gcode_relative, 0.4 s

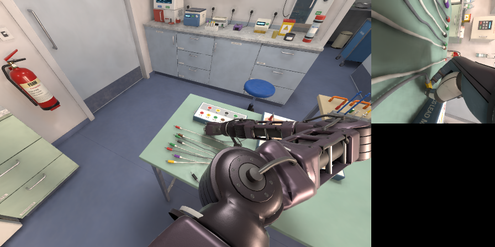R 244 -512 861, 46 -54 -71, 76 65 0, 0, tips 13 30 104, 13 50 106, 6 36 59, -8 33 53, -17 33 48. Base. Head -56 48. Camera 92 -69 1412, 37 -56 -74, -83 -55 0

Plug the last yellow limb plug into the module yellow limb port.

G91 G1 X0.0 Y0.2 Z30.2 A0.0 B0.0 C0.0 S0.0
M100 (thumb) 0.2 -4.0 1.6
M100 (index) -0.5 5.3 3.3
M100 (middle) 0.1 0.6 -2.4
M100 (ring) 0.1 -0.1 -2.3
M100 (little) -0.3 0.0 -1.0
